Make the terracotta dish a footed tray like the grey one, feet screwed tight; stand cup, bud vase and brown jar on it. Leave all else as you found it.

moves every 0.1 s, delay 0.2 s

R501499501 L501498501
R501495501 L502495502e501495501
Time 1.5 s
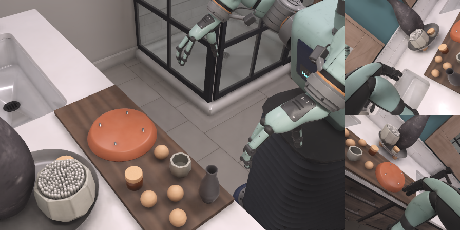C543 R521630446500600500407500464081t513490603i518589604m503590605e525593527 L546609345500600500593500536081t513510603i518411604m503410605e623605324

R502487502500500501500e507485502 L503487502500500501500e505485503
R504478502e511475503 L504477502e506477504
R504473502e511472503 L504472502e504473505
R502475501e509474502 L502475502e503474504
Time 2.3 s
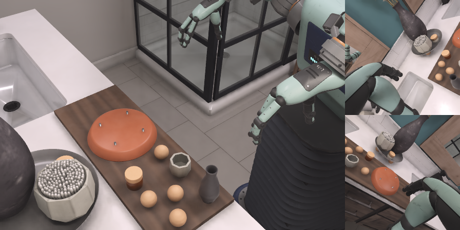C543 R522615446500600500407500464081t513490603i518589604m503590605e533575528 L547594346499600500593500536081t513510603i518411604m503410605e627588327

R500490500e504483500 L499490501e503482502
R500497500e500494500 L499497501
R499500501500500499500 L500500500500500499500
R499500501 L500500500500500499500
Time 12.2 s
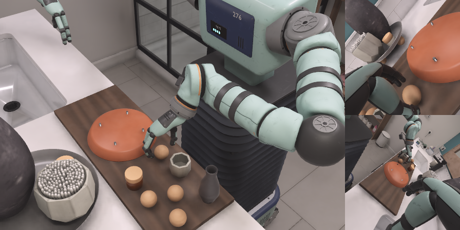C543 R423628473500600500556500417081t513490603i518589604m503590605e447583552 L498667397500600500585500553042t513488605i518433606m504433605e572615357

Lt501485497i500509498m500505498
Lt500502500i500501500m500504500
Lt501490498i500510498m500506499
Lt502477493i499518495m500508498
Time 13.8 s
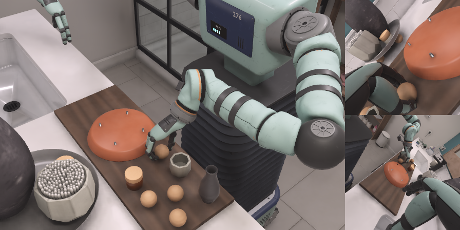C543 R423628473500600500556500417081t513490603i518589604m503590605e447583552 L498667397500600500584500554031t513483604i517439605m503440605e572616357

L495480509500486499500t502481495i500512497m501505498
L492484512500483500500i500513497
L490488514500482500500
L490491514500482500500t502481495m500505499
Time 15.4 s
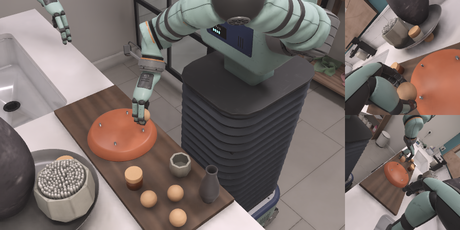C543 R423628473500600500556500417081t513490603i518589604m503590605e447583552 L486652413500600500522500598030t513482604i518439605m504440605e533565393

L501502501
L500509502t502485497e494504504
L499512501e492503508
L500511500e493502508
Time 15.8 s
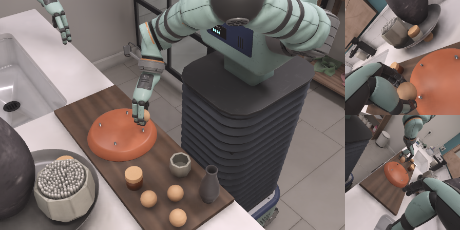C543 R423628474500600500556500417081t513490603i518589604m503590605e447583552 L485654413500600500522500598030t513482604i518439606m504440605e532565394

L501507500e495503505
Le498502501
Lt501487497i499510498
hold
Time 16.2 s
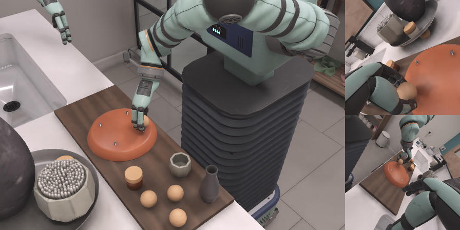C543 R423628474500600500556500417081t513490603i518589604m503590605e447583552 L485658413500600500522500598030t513482604i518439606m504440605e530566397

Lt501486497
L502500500
L502501500
L502501499e499500502
L502501499e499499503
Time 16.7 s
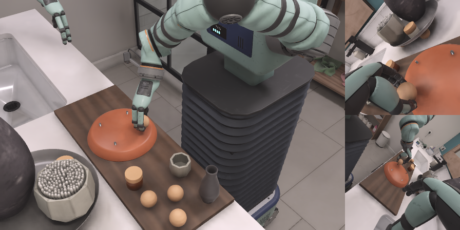C543 R423628474500600500556500417081t513490603i518589604m503590605e447583552 L485658413500600500522500598030t513483604i517439606m503440605e530566397

L502501500e499500501
L502501500e498501502
L501501500e498501502
L501501500e498501502
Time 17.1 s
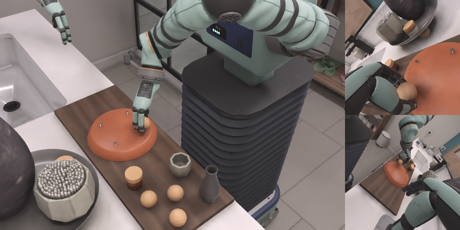C543 R423628474500600500556500417081t513490603i518589604m503590605e447583552 L485660413500600500522500598030t513483604i517439606m503440605e529565398

L501502500e497503502
L501499500e499502499
hold
hold
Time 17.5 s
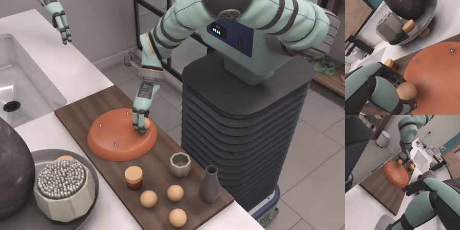C543 R423628474500600500556500417081t513490603i518589604m503590605e447583552 L485660413500600500522500598030t513482604i517439606m503440605e529565399

hold
hold
hold
L502492500500503500500t501485496i500511497
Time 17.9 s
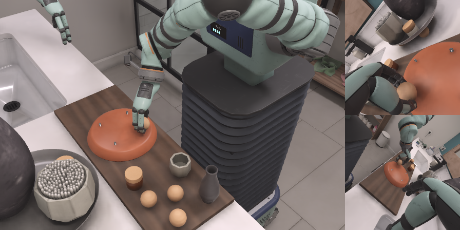C543 R423628474500600500556500417081t513490603i518589604m503590605e447583552 L485660413500600500522500598030t513482604i517439606m503440605e529565399

L502487500500507500500
L502488500500510500500t501484496
L502491500500513500500t501482496i500512497m500505498
L502492500500516501500t502480495i499513497
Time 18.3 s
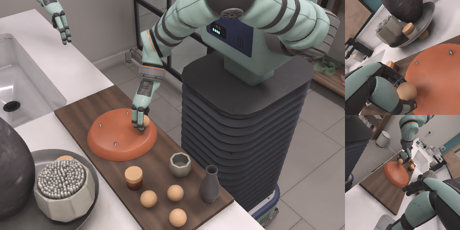C543 R423628474500600500556500417081t513490603i518589604m503590605e447583552 L485657413500600500529500596030t513482604i518439605m503440605e532563397

L502493499501517500500i499514497m500506498
L501493499501515500500
L501493500500513500500
L502495500500510500500t502482495
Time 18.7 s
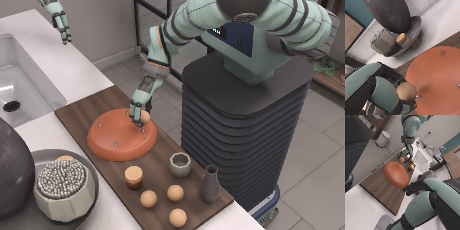C543 R423628474500600500556500417081t513490603i518589604m503590605e447583552 L485654413500600500551500586030t512482604i518439605m503440605e537563390

L502496500500507500500
Lt502483496i500512497m501505499
hold
hold
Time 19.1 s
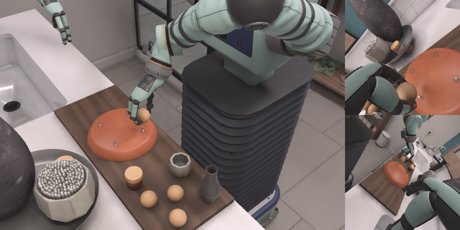C543 R423628474500600500556500417081t513490603i518589604m503590605e447583552 L485652413500600500562500578030t512482604i518439605m503440605e540563387

L501506500t502484496i499511497m500504498
L501513500t502485497
L501513500
L501510499t502482496i499512497m500505499
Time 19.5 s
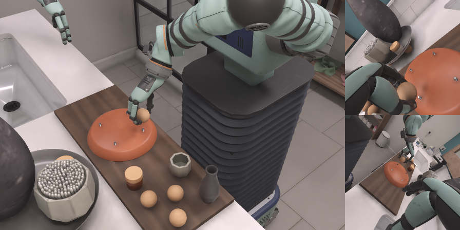C543 R423628474500600500556500417081t513490603i518589604m503590605e447583552 L485654413500600500562500578030t513482604i518439605m504440605e538565387

Lt502480495i499513497
L502500500t502479495i499514497m500505499
hold
Lt502482495i500513496
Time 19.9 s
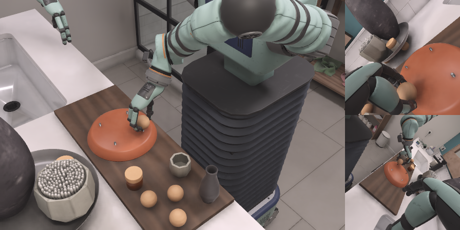C543 R423628474500600500556500417081t513490603i518589604m503590605e447583552 L485658413500600500562500578030t513482604i518439605m503440605e537567387

L501499500t502484496i500512497
L501500500t501485497m500504499
L501500500i499511498
L501501500
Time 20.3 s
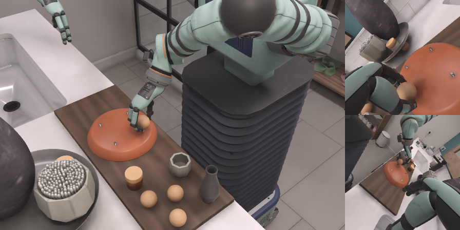C543 R423628474500600500556500417081t513490603i518589604m503590605e447583552 L485658413500600500562500578030t513482604i518439605m503440605e536568387

L502501500t502484496
L502501500t502485497
L501501500
L501501500t501486497i500510498
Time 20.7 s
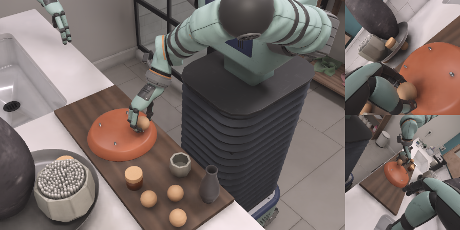C543 R423628474500600500556500417081t513490603i518589604m503590605e447583552 L485660413500600500562500578030t513482605i517439606m503440605e536568387

L502502500t501487497
L502503500
L501498500
Lt501486497
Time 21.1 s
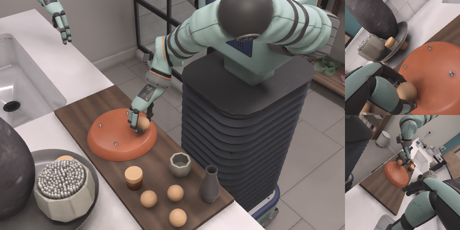C543 R423628474500600500556500417081t513490603i518589604m503590605e447583552 L485660413500600500562500578030t513482604i518439605m503440605e536569387

hold
L502499500
hold
hold
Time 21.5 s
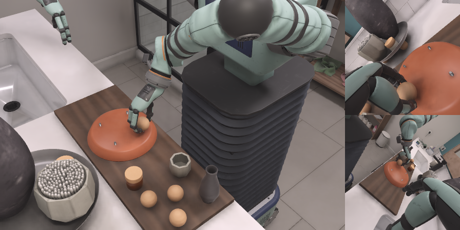C543 R423628474500600500556500417081t513490603i518589604m503590605e447583552 L485660413500600500562500578030t513482604i518439606m503440605e536568387

L501498499t501483496i499512497
L501496499m501505498
L502496499
hold
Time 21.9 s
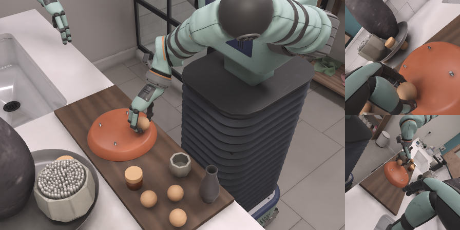C543 R423628474500600500556500417081t513490603i518589604m503590605e447583552 L485660413500600500562500578030t513482604i518439605m503440605e536568387

L502498499t501482496i500513497
Lt502481495
hold
hold
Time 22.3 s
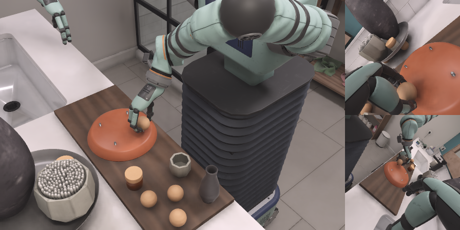C543 R423628474500600500556500417081t513490603i518589604m503590605e447583552 L485659413500600500562500578030t512482604i518439605m504440605e537568387

L501500500t502483496i499512497
L501501500
L502501500
L502501500
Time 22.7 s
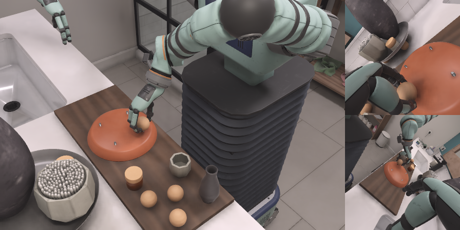C543 R423628474500600500556500417081t513490603i518589604m503590605e447583552 L485660413500600500562500578030t512482604i518439605m504440605e536568387

L501502500
L501502500
L501502500
L502502500
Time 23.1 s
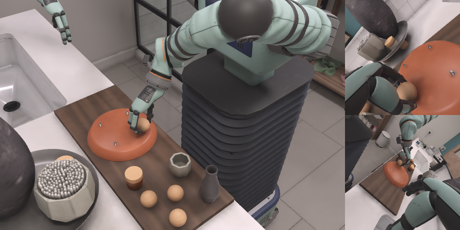C543 R423628474500600500556500417081t513490603i518589604m503590605e447583552 L485661413500600500562500578030t513482604i518439605m504440605e536569387

hold
hold
L501500500500512500500
L501501500500526500500
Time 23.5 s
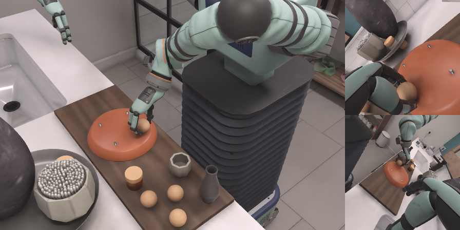C543 R423628474500600500556500417081t513490603i518589604m503590605e447583552 L485661413500600500562500578030t513483604i518440605m504441604e535570387

L502501499501538500500
L502501500501547500500e534517464
L502501500500551500500t502481495i499512497m500504499
L502501500500551500500
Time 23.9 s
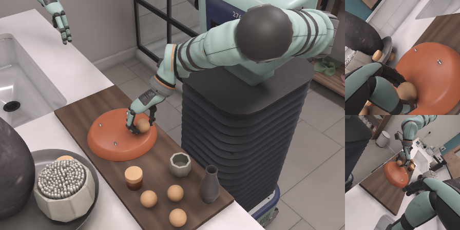C543 R423628473500600500556500417081t513490603i518589604m503590605e447583552 L485661413500600500597500526030t513482604i518439605m504441604e546575374

L502501500500547499500e515492495
L503502501501543499500t502480495i500514497m500505499e495473517
L501502502501539500500t502480494i500516496
L500500501500535502500t503480494m501507498e460455564
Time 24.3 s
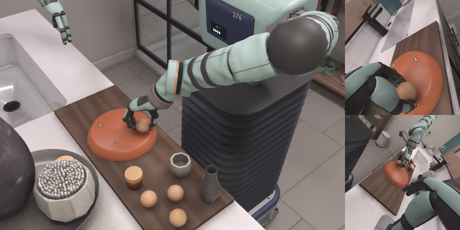C543 R423628473500600500556500417081t513490603i518589604m503590605e447583552 L485662413501600500594499465030t512481604i517439605m503440604e553570372

L499497499500533502500i499514496e471479544
L502497500500536500500t501482495e481499520
L503498499499543499500t500483496i499513497m500506499e485513503
L503498499499549499500e487523492
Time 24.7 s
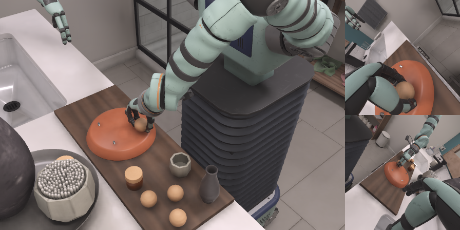C543 R423628474500600500556500417081t513490603i518589604m503590605e447583552 L485662414499600500562501422028t514481604i517440605m504440605e540559390

L503499499500551500500t500484496i500512497e487531487
L502499499500547500500t500490498i500507499m501503499e488534486
L501498500500538500500t500498500i500501500m500500499e490529490
L501497500500526500500t500501500i500499500m500499500e492522494
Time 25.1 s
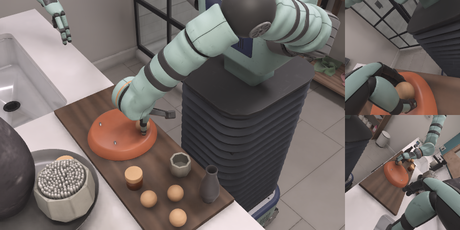C543 R423628473500600500556500417081t513490603i518589604m503590605e447583552 L485662413500600500493500400029t514482604i518440605m503441605e536571386

L503497501500513501500i500498500m500498500
L503498501500497501500t500501500i500498500m500498500
L502497500500477500500t500501500i500498500m500497500
L502498500500462500500t500507500i500493500m500493500
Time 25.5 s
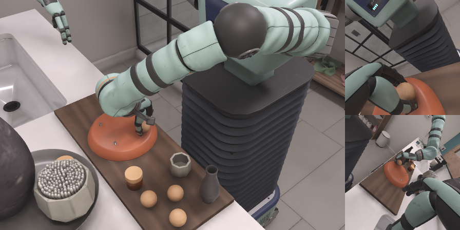C543 R423628474500600500556500417081t513490603i518589604m503590605e447583552 L485662413500600500472499404034t514484605i518437605m503438605e535575384

L502498501501455501500t499509500i500493500m500493500
L501498501501453501500t499507500
L500498501500452500500t499502500
L500498501500452500500m500499500
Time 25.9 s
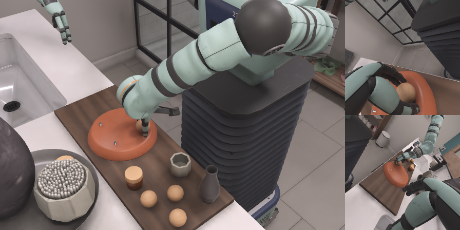C543 R423628473500600500556500417081t513490603i518589604m503590605e447583552 L485662413500600500544500410049t513492605i518430605m503431605e544569379

L500498500500452501500
L500499500500452501500
L500499499500452500500
L500498499500452500500e490494514
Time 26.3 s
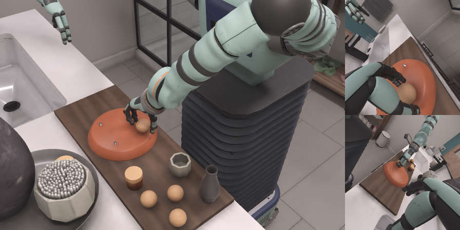C543 R423628474500600500556500417081t513490603i518589604m503590605e447583552 L485662414500600500593500464049t513492605i518430605m503430605e548561382

L500498499499452501500
L500499499499452501500e480501518
L499498500500452501500e479507515
L500499500500452500500
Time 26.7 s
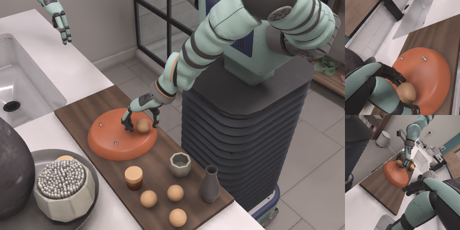C543 R423628474500600500556500417081t513490603i518589604m503590605e447583552 L485661413500600500593500537049t513492605i518430605m503430605e542559389

L501499500500453500500
L500498500499453500500t500499500
L500498501499455500500t500490500i500506500m500503500
L500498502500464500500t500499500i500501500m501500500
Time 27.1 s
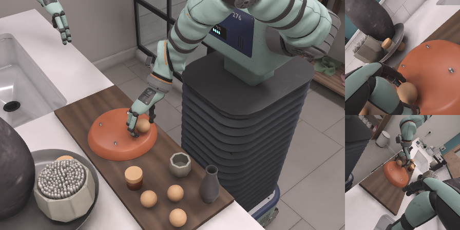C543 R423628474500600500556500417081t513490603i518589604m503590605e447583552 L485662412500600500545500589048t513491605i518430605m503430605e532558403

L500499501500482500500t501489499i500507500m500504500
L500499500500495501500t500502500i500499500m500501500
hold
Lt500505500
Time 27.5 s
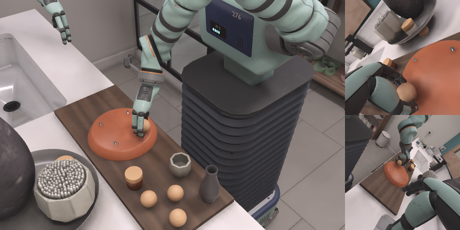C543 R423628474500600500556500417081t513490603i518589604m503590605e447583552 L485661413500600500521500598038t513485605i518435606m503433605e528559411

Lt500501500i500505500m500504500
L500498501i500505500m500505500
L500497500i500505500
Li500505500m500505500
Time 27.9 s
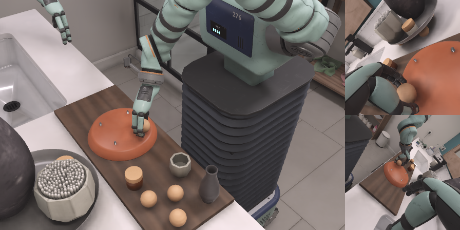C543 R423628474500600500556500417081t513490603i518589604m503590605e447583552 L485661413499600500522500598040t513489605i518436606m503436605e528559411

Lm500505500
L502499500t500492499i500505499m500501500
L502499501500505500500t501481497i500511497m500504499
L502499501500516500500t502470491i499518494m500508497
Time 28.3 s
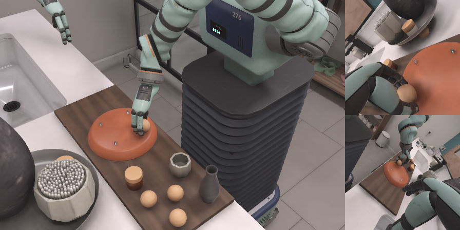C543 R423628473500600500556500417081t513490603i518589604m503590605e447583552 L484661413499600500522500598034t513487605i518440606m503440605e528558411

L502499500500528500500t503467489i499521492m500511496e509503474
L502499500500541500500t503467488i499523492m501513496
L502499500500549500500t502469489
L502499500500552500500t502471490i499521493m501511496
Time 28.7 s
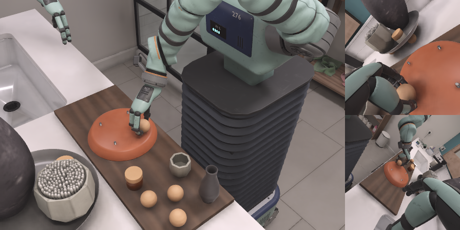C543 R423628474500600500556500417081t513490603i518589604m503590605e447583552 L484661413500600500559500581029t513483604i518442605m503440605e533559401

L502499501500552500500t501474492i499518494m501510497
L502499500500552500500t501479494i499515496m501507498e530511462
L502499500501553500500t500483496i500512497m501506499
L502499500501553500500t500485496i500511497m501506498
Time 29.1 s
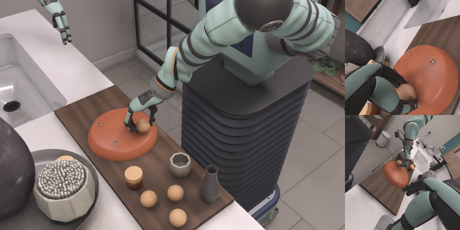C543 R423628473500600500556500417081t513490603i518589604m503590605e447583552 L485661413500600499599500514030t513484604i517442605m503441605e545564382

L502499500500552500500t499486497i500510497
L501499500500552500500m500505498e488494514
L501498499500553500500t500482496i499512497m500506498
L503498499500552500500t501475494i499515496m500508498
